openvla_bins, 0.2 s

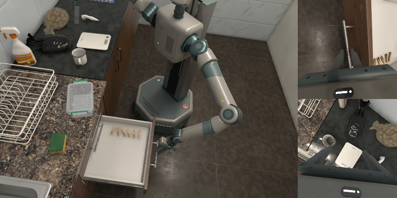R -454 -517 1291, -27 62 74, -31 -78 54, 128. L 56 373 1466, -50 56 66, -86 -38 -33, 28. Camera 1424, 7 -59 -80

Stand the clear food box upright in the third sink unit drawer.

128 128 128 128 128 128 255 133 123 122 128 128 128 55
